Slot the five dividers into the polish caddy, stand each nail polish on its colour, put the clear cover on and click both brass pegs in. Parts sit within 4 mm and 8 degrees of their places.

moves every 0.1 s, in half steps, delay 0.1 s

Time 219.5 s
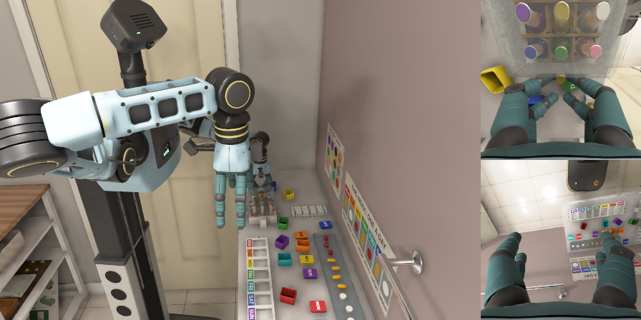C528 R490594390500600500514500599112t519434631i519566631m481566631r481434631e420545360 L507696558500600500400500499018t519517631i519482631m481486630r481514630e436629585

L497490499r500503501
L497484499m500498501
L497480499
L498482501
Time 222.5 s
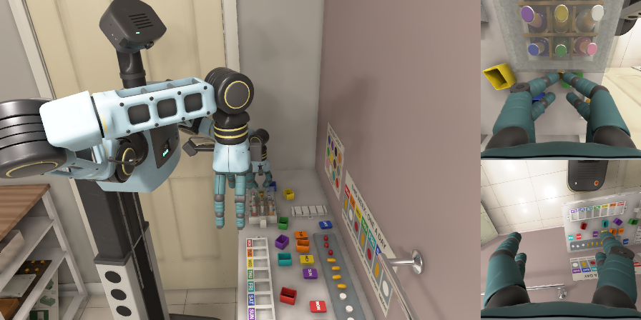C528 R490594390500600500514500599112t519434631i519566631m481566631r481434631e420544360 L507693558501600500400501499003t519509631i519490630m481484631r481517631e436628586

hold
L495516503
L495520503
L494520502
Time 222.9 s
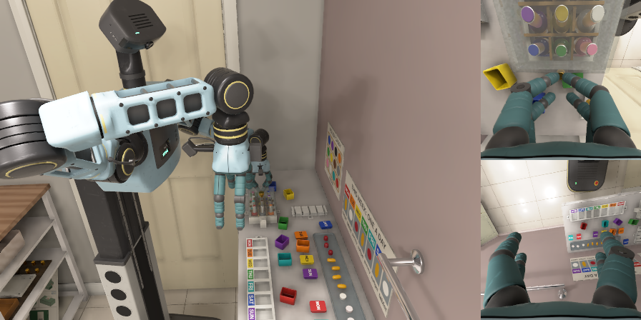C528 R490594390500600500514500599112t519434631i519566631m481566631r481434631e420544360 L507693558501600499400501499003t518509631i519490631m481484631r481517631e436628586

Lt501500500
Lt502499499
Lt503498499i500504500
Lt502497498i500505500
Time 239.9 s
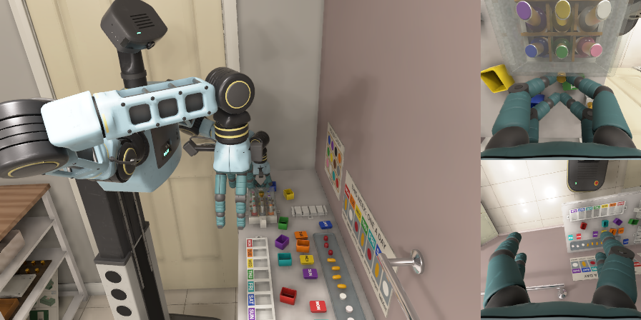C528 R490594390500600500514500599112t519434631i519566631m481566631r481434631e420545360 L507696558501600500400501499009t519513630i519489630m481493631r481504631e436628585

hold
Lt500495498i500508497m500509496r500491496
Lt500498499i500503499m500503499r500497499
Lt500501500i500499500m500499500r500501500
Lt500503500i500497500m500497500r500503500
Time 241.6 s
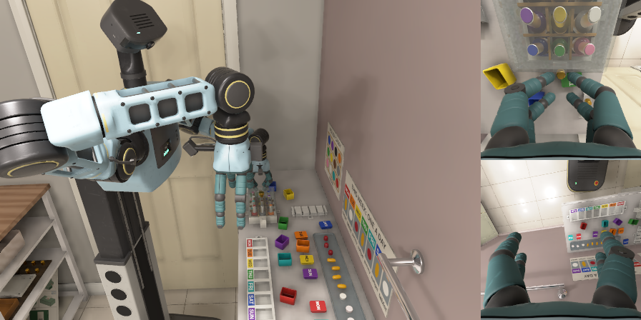C528 R490594390500600500514500599112t519434631i519566631m481566631r481434631e420545360 L507693558500600500400500499017t519517631i519484631m481483631r481517631e436627586

L498498501
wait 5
Lt500492500i500506501
hold
Li500506500
Li500504500
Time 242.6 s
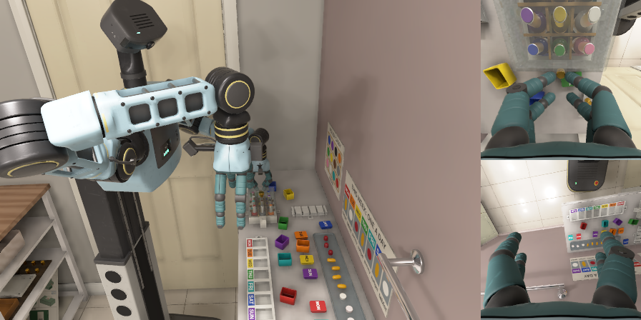C528 R490594390500600500514500599112t519434631i519566631m481566631r481434631e420545360 L507692558500600500400500499009t519512631i519486631m481483631r481517631e436627586

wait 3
Li500502499
hold
Li500503499
Li500503499
Li500502500
Li500501500
Li500499500
L498500501i500498500
L499502503i500497500
L499504503i500497501
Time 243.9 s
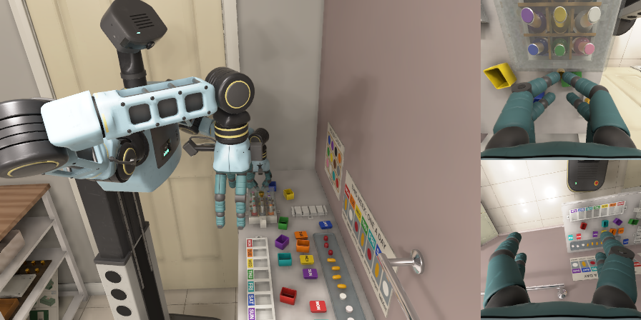C528 R490594390500600500514500599112t519434631i519566631m481566631r481434631e420545360 L507692558500600500400500499002t519509631i519491631m481483631r481517631e436627586

L500506500
L500508500
L500510500t500501499i500500501
L500512500i500501501
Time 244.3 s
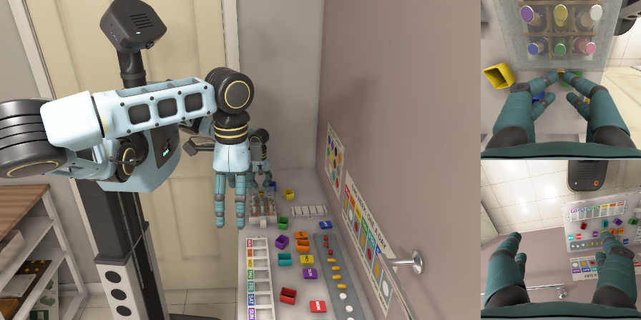C528 R490594390500600500514500599112t519434631i519566631m481566631r481434631e420544360 L507693558500600500400500499004t519509631i519489631m481483631r481517631e436627586

L500514500i500503501
L498514501t500501501i500503500
Lt500500502i500503500
hold
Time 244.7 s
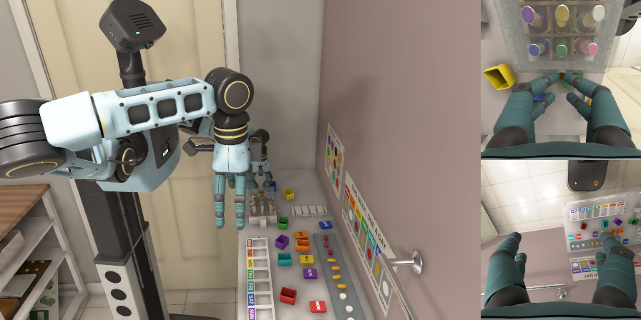C528 R490594390500600500514500599112t519434631i519566631m481566631r481434631e420544360 L507693558501600500400501499004t519511630i519491632m481483631r481517631e437628586

hold
hold
hold
L502514503
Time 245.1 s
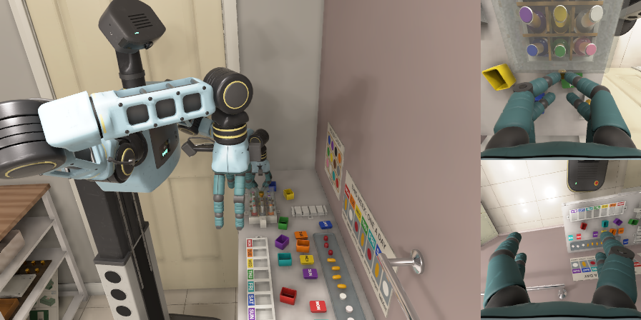C528 R489594390500600500514500599112t519434631i519566631m481566631r481434631e420544360 L507694558501600499400501499004t519513632i519492631m481483631r481517631e436628586

hold
L504516502t500495498i500498500
L507516503t500491497i500497499
Lt500488495i500495499
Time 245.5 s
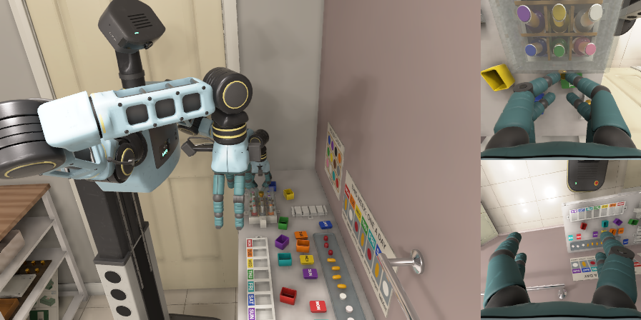C528 R489594390500600500514500599112t519434631i519566631m481566631r481434631e420544360 L507694558500600499400500499006t519513632i519491632m481483631r481517631e437628586

Lt500486495i500495499
Lt500485495i500497499
Lt500487497i500502499
hold
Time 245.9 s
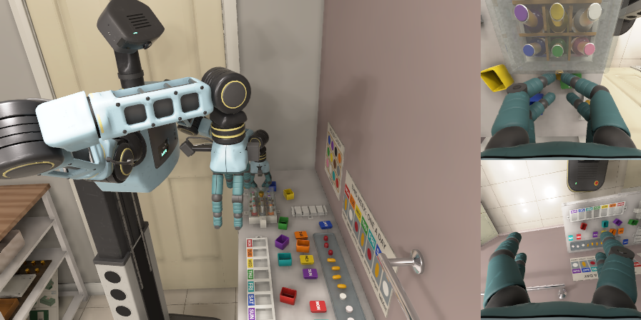C528 R489594390500600500514500599112t519434631i519566631m481566631r481434631e420544360 L506694558500600499400500500005t519505628i519484631m481483631r481517631e437628585

Lt500513505
L504510502t500506503i500504499
L503504501t500499499i500499500
L500492500t500495497i500496500m500498500r500502500
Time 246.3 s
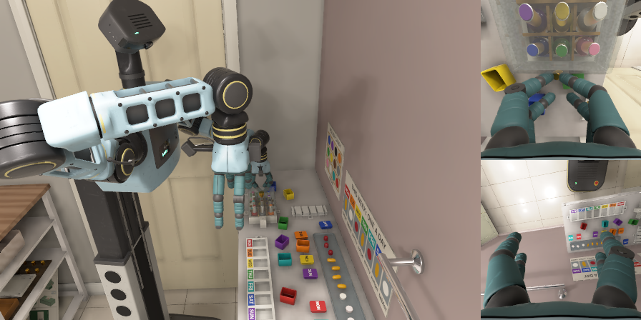C528 R490594390500600500514500599112t519434631i519566631m481566631r481434631e420545360 L508695558501600499400501499008t518507630i519483631m481483631r481517631e437628585

L497484499t500497497i500493501m500496500r500504500
L500482500i500495500m500499500r500501500
L499486498i500499500m500501500r500499500
Lt500505501i500504500
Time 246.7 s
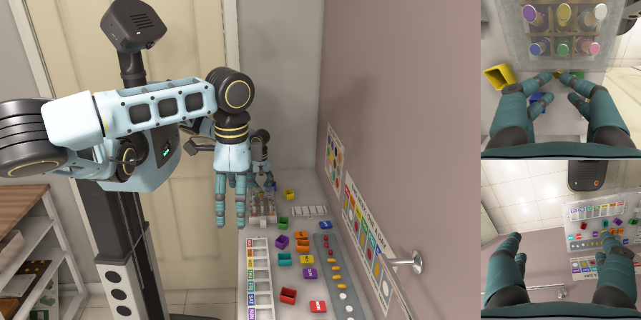C528 R490594390500600500514500599112t519434631i519566631m481566631r481434631e420544360 L508693558500600500400500499011t518505628i519478632m481481631r481519631e437628586

Lt500509502
Lt500510503i500504500r500499500
Lt500507502
L498500501t500504501i500502499
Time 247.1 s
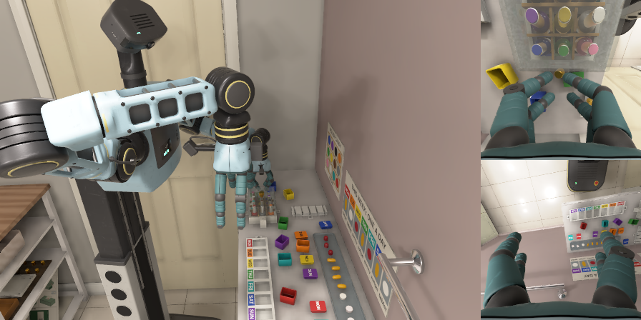C528 R490594390500600500514500599112t519434631i519566631m481566631r481434631e420545360 L508692558500600500400500499015t518512629i519481632m481483631r481518631e437627586

Lt500502501
Lt500502501
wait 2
L503500501t500503500i500497500m500497500r500503500
L506502501
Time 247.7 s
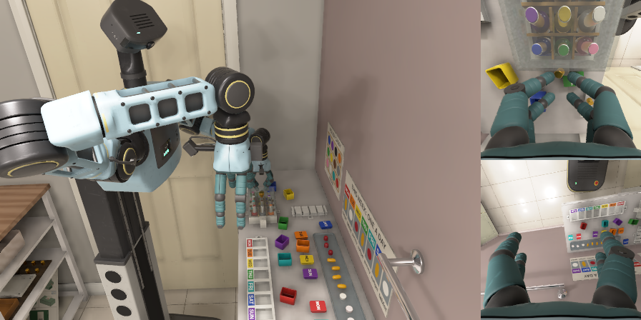C528 R490594390500600500514500599112t519434631i519566631m481566631r481434631e420545360 L508692558500600500400500499018t518517631i519483631m481483631r481517631e437628586

L503508501
L500514500
L497518499
L497518499
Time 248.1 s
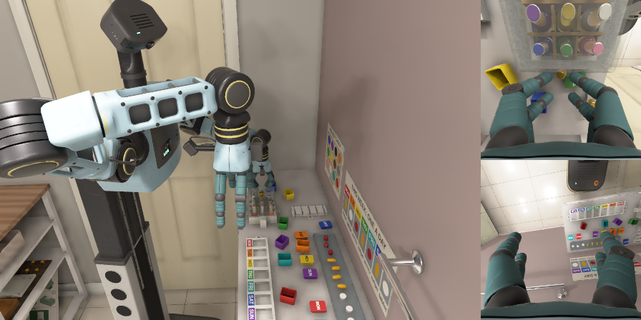C528 R490594390500600500514500599112t519434631i519566631m481566631r481434631e420545360 L509694558500600500400500499023t518520631i519480631m481480631r481520631e438628585

hold
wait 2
L498500501
hold
hold
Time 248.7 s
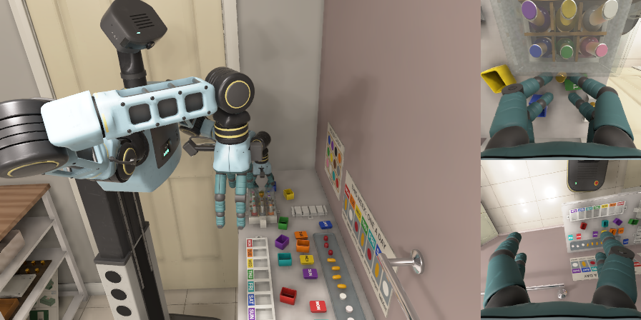C528 R490594390500600500514500599112t519434631i519566631m481566631r481434631e420545360 L508696558500600500400500499023t518520631i519480631m481480631r481520631e438629585

hold
Lt500495500i500504500m500505500r500495500
hold
Lt500495500i500504500m500505500r500495500
Lt500495500i500504500m500505500r500495500
Lt500499500i500504500m500505500r500495500
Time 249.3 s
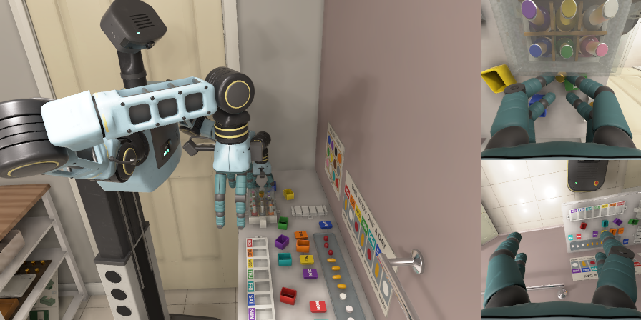C528 R490594390500600500514500599112t519434631i519566631m481566631r481434631e420545360 L508696558500600500400500499015t518515631i519484631m481485631r481515631e438629585

Li500504500m500505500r500495500
Li500499500m500505500r500495500
Li500499500m500505500r500495500
Lm500505500r500495500
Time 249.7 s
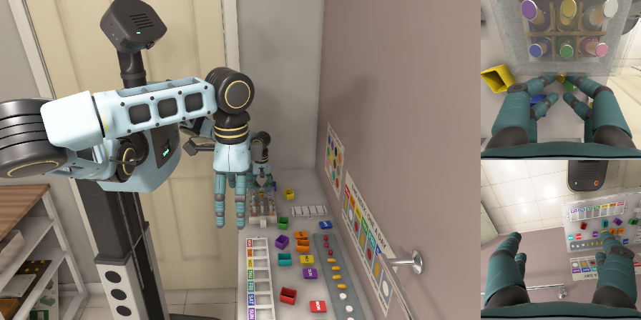C528 R490594390500600500514500599112t519434631i519566631m481566631r481434631e420545360 L508696558500600500400500499013t518515632i519486631m481490631r481510631e438629585

Lm500505500r500495500
Lt500495498i500506498m500504498r500496498
Lt500492497i500511496m500508495r500492495
Lt500490496i500514494m500511493r500488493
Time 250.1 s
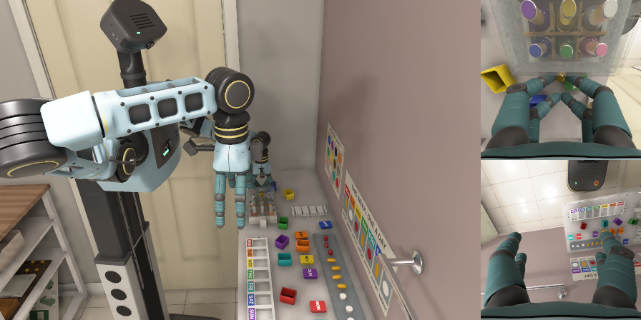C528 R490594390500600500514500599112t519434631i519566631m481566631r481434631e420545360 L508696558500600500400500499011t518514631i519487631m481494631r481506631e438629585

Li500512495r500489494
hold
Lm500510495
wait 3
L496498500
hold
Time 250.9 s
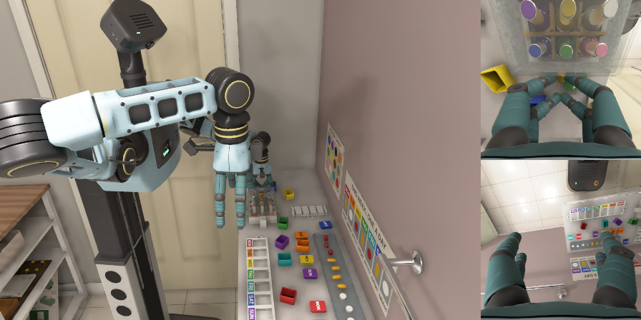C528 R490594390500600500514500599112t519434631i519566631m481566631r481434631e420545360 L508696558500600500400500499010t518514631i519487630m481494630r481506630e438629585

L493498500
L490498499
L490498499
L490500499
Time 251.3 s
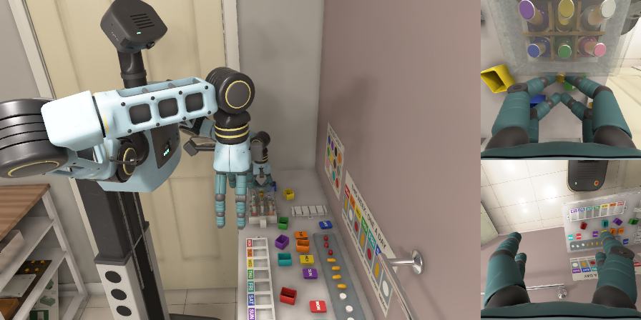C528 R490594390500600500514500599112t519434631i519566631m481566631r481434631e420545360 L508696558500600500400500499009t518513631i519487630m481494630r481506630e437628585

hold
hold
hold
Lt500495498i500509497m500508496r500492496
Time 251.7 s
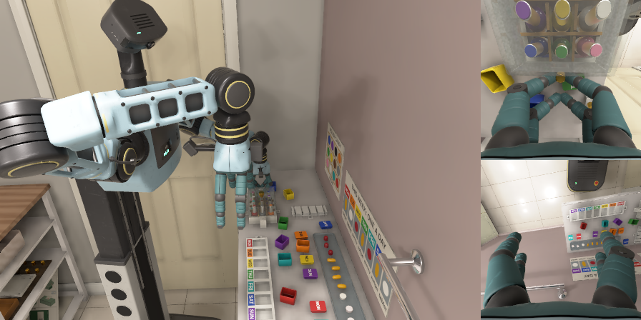C528 R490594390500600500514500599112t519434631i519566631m481566631r481434631e420545360 L507696558501600500400501499009t518512630i519487630m481494630r481506630e436628585

Lt500498499i500503499m500503499r500497499
L496500500t500501500i500499500m500499500r500501500
Lt500503500i500497500m500497500r500503500
Lt500504500i500496500m500496500r500504500
hold
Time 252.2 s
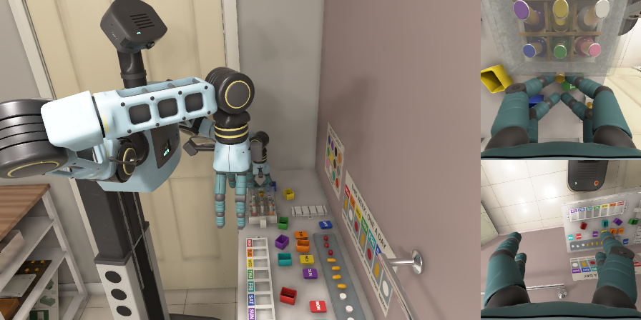C528 R490594390500600500514500599112t519434631i519566631m481566631r481434631e420545360 L507696558500600500400500499014t518514630i519484630m481492630r481508630e436628585

Lt500501500
Li500501500m500494500r500506500
Lr500506500
L499498498t500501501i500501501m500495501r500506501
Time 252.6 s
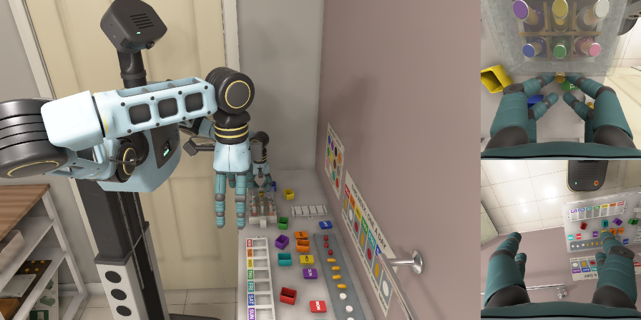C528 R490594390500600500514500599112t519434631i519566631m481566631r481434631e420545360 L507696558500600500400500499017t518516630i519483630m481486630r481513630e436628585

L500496500m500497501
Lm500498501
Li500499500
Lm500499500r500501500
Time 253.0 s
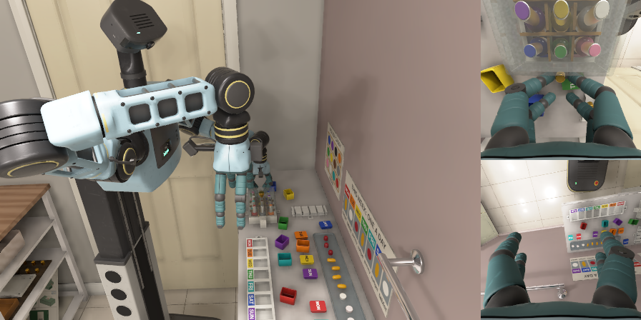C528 R490594390500600500514500599112t519434631i519566631m481566631r481434631e420545360 L507696558500600500400500499018t518517631i519483631m481483631r481517631e436628585

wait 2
Lt500494500i500505500m500505500r500495500
hold
Lt500494500i500505500m500505500r500495500
Lt500499500m500505500r500494500
Li500500499m500505500r500495500
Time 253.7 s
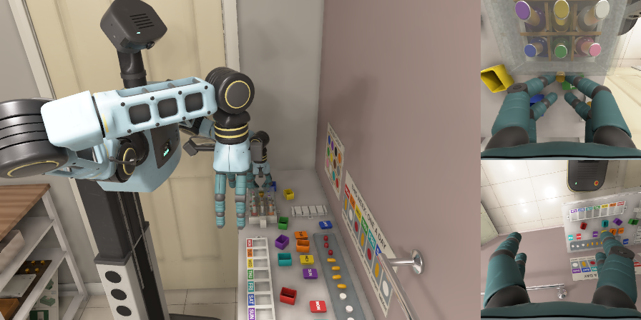C528 R490594390500600500514500599112t519434631i519566631m481566631r481434631e420545360 L507696558500600500400500499011t518513632i519486631m481487631r481513631e436628585

Lm500505500r500494500
Lt500499499m500505500r500494500
Lt500495498i500506498m500505498r500495498
Lt500486494i500518492m500516491r500484491
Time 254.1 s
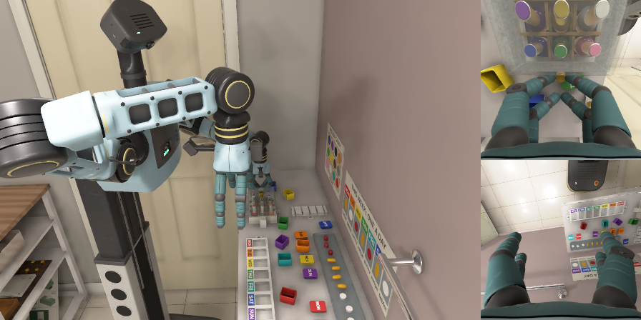C528 R490594390500600500514500599112t519434631i519566631m481566631r481434631e420545360 L507696558500600500400500499012t518513632i519485631m481492631r481507631e436628585

Lt500479490i500529485m500526483r500474482
Lt500478488i500532481m500529480r500471479
Lr500472480
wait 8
L497500499
L498504501
L498508501
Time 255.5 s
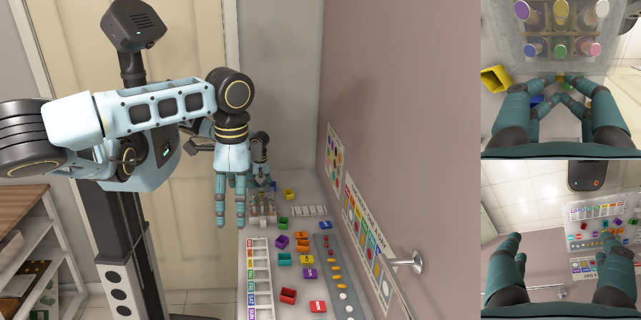C528 R490594390500600500514500599112t519434631i519566631m481566631r481434631e420544360 L507696558500600500400500499007t518510630i519487630m481495630r481504630e436628585

L497510502
L497512502
L497514502
L497514502
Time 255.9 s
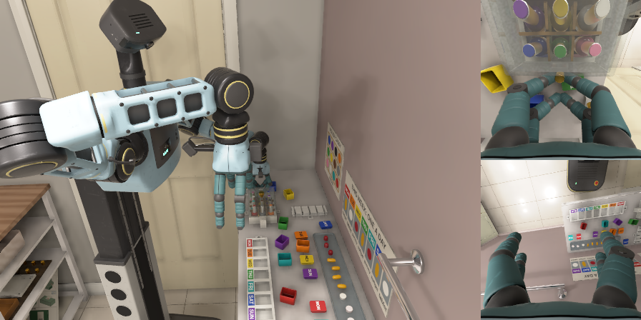C528 R490594390500600500514500599112t519434631i519566631m481566631r481434631e420544360 L507696558501600500400501499007t518510630i519487630m481495630r481504630e436628585

hold
Lt500481490
hold
hold
L497514502
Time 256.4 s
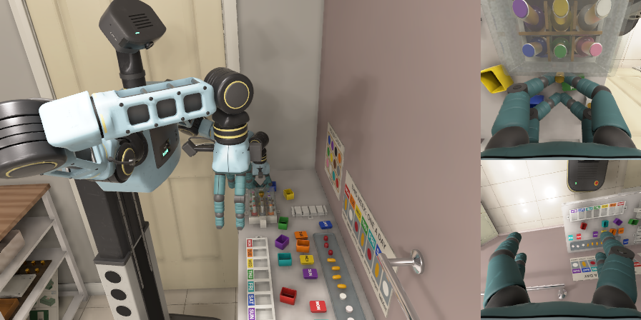C528 R490594390500600500514500599112t519434631i519566631m481566631r481434631e420544360 L507696558501600499400501499007t518510630i519487630m481495630r481504630e436628585

L497516502
L495518503
L495520503
Lt500479490i500531482
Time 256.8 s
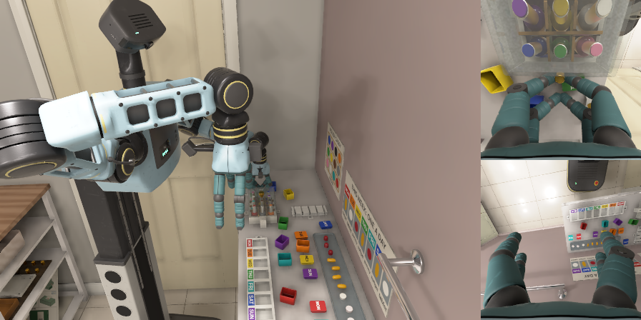C528 R490594390500600500514500599112t519434631i519566631m481566631r481434631e420544360 L507697559501600499400501499007t518510630i519487630m481495630r481504630e436628585

hold
hold
L497522502
L497524502
hold
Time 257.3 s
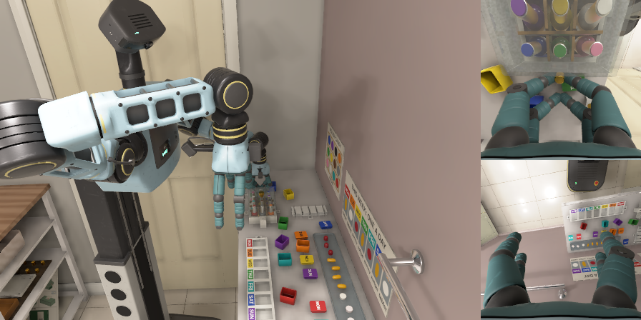C528 R489594390500600500514500599112t519434631i519566631m481566631r481434631e420544360 L507697559501600499400501499007t518510630i519487630m481495630r481504630e436628585

hold
L497524502
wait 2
L496516500
L496508500
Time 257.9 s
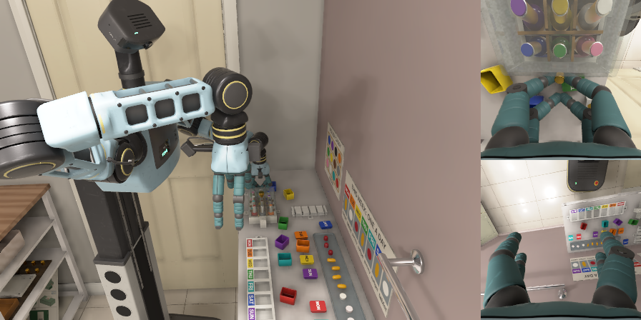C528 R489594389500600500514500599112t519434631i519566631m481566631r481434631e420544360 L507697559502600499400501499007t518510630i519487630m481495630r481504630e436628585

L497500499
L496494498
L496494498
hold
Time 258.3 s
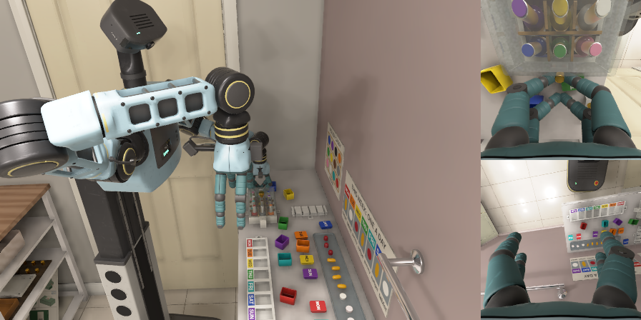C528 R490594390500600500514500599112t519434631i519566631m481566631r481434631e420545360 L507696558500600500400500499007t518510630i519487630m481495630r481504630e436628585

hold
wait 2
Lt500485492i500525487m500522486r500478486
Lt500495498i500509497m500508496r500492496
L498498501t500501500i500499500m500499500r500501500
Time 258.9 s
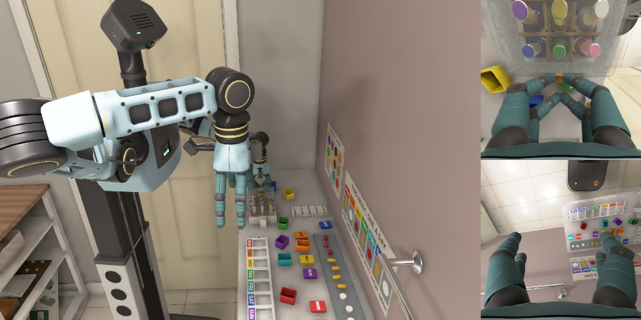C528 R490594390500600500514500599112t519434631i519566631m481566631r481434631e420545360 L507696558500600500400500499008t518510630i519486631m481494630r481505630e436628585

Lt500503500i500497500m500497500r500503500
Lt500505500i500495500m500495500r500505500
Lt500506500i500494500m500492500r500509500
Li500496500m500492501r500509501
Lt500502501i500501500
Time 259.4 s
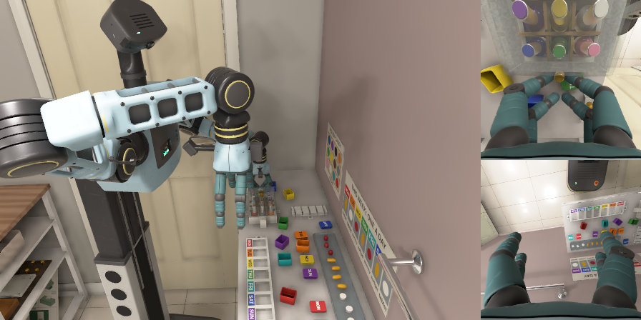C528 R490594390500600500514500599112t519434631i519566631m481566631r481434631e420545360 L507696558500600500400500499018t518515630i519481631m481489630r481510630e436628585

Li500503500
L499494498m500498500r500502500
L499490498i500502500
L499490498
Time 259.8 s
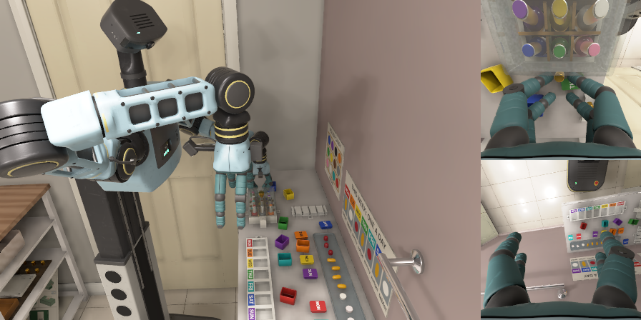C528 R490594390500600500514500599112t519434631i519566631m481566631r481434631e420545360 L507696558500600500400500499019t518517631i519482631m481484631r481516631e436628585

hold
hold
hold
L500500500t500494500i500505500m500505500r500495500
hold
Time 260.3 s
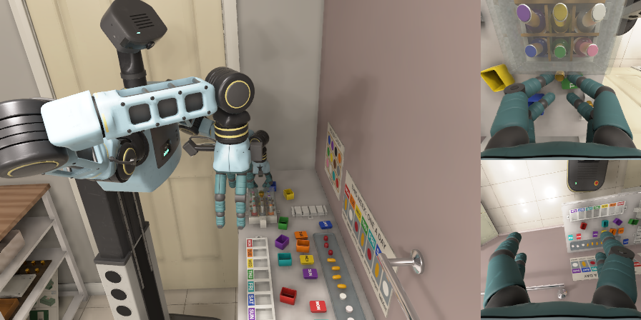C528 R490594390500600500514500599112t519434631i519566631m481566631r481434631e420545360 L507695558500600500400500499018t518517631i519483631m481483631r481517631e436628586

Lt500494500i500505500r500495500
L499498498t500496500i500499500m500505500r500495500
Lt500499499i500499500m500505500r500495500
Lm500505500r500495500
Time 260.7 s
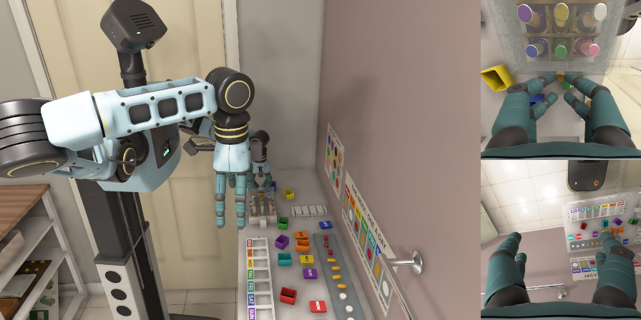C528 R490594390500600500514500599112t519434631i519566631m481566631r481434631e420545360 L507695558500600500400500499010t518512632i519485632m481488631r481512631e436628585

Lm500505500r500495500
Lm500505500r500495500
Lt500491497i500514495m500511495r500489495
Lt500484493i500525488m500521487r500478487
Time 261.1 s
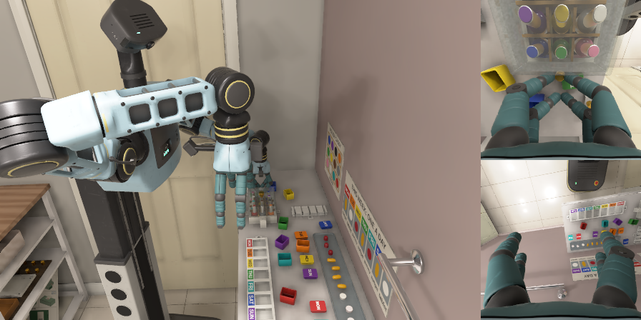C528 R490594390500600500514500599112t519434631i519566631m481566631r481434631e420545360 L507695558500600500400500499012t518512631i519484632m481493631r481507631e437628585

Lt500478488i500533481m500529479r500471479
hold
Li500532481m500528480r500472480
hold
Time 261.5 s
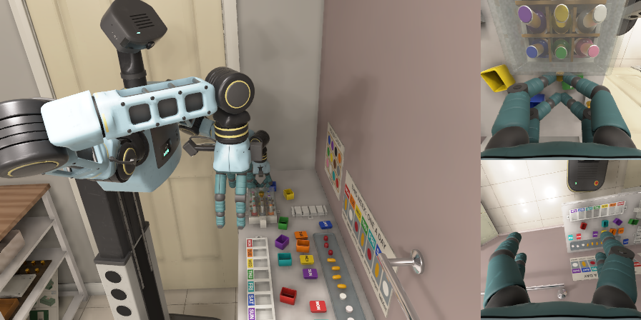C528 R490594390500600500514500599112t519434631i519566631m481566631r481434631e420545360 L507695558500600500400500499007t518509630i519486631m481495630r481505630e437628585

hold
L497500502
L494502502
L494504502
L494508502
L495512503
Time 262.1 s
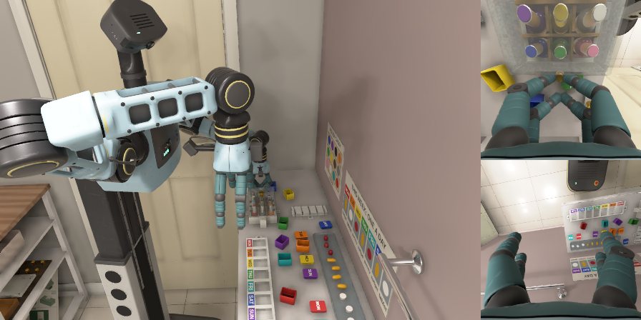C528 R490594390500600500514500599112t519434631i519566631m481566631r481434631e420545360 L507695558500600500400500499007t518509630i519486631m481495630r481505630e436628586

L495514503
hold
hold
L495512503t500481491i500533480
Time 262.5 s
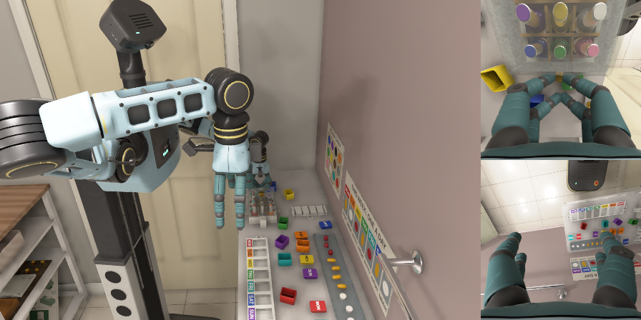C528 R490594390500600500514500599112t519434631i519566631m481566631r481434631e420544360 L507695558501600500400501499006t518508629i519486631m481495630r481505630e436628585

hold
hold
L492510503
L489510502
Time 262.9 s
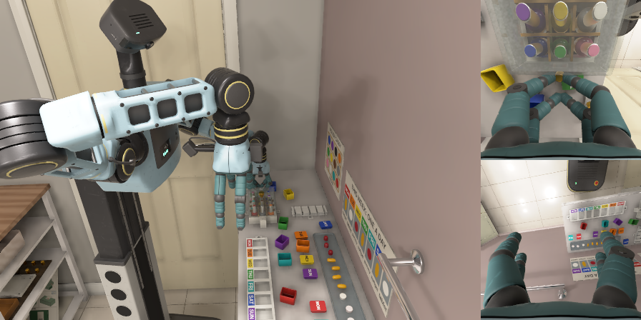C528 R490594390500600500514500599112t519434631i519566631m481566631r481434631e420544360 L507695558501600499400501499006t518509630i519486631m481495630r481505630e436628585

hold
hold
hold
L490512504
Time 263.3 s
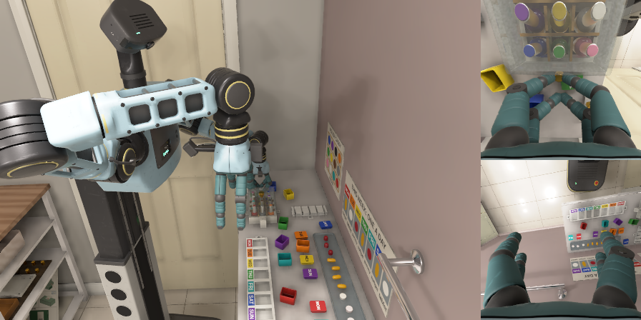C528 R490594390500600500514500599112t519434631i519566631m481566631r481434631e420544360 L507695558501600499400501499006t518508630i519485631m481495630r481505630e435628586

L490514504
L490518504
L490520504
L490520504
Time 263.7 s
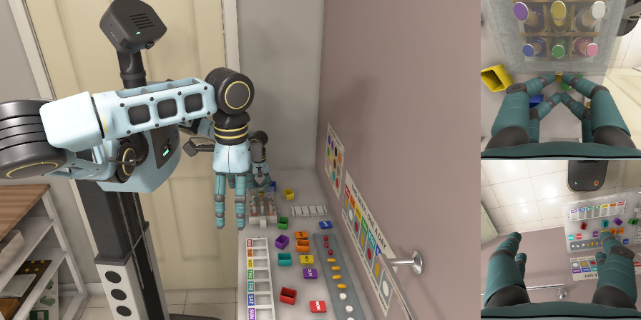C528 R490594390500600500514500599112t519434631i519566631m481566631r481434631e420545360 L506696558502600499400502499006t518508630i519485631m481495630r481505630e435628586

hold
hold
hold
L492520503
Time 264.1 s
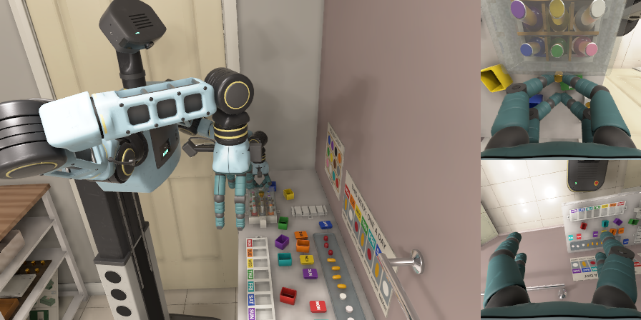C528 R490594389500600500514500599112t519434631i519566631m481566631r481434631e420544360 L506696558502600499400502499006t518508629i519485631m481495630r481505630e435628586

L489524502
hold
hold
L492522503
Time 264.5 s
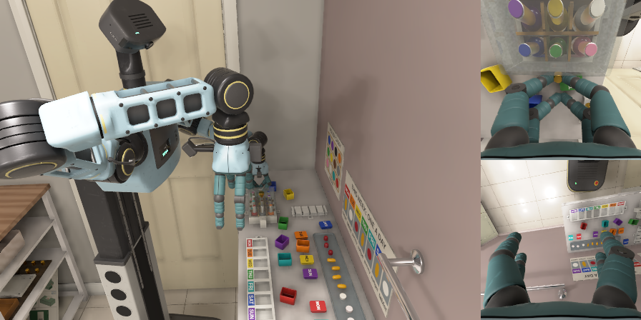C528 R490594389500600500514500599112t519434631i519566631m481566631r481434631e420544360 L506696558502600499400502499006t518507629i519485631m481495630r481505630e435628586

hold
hold
hold
L494514502
L496506500
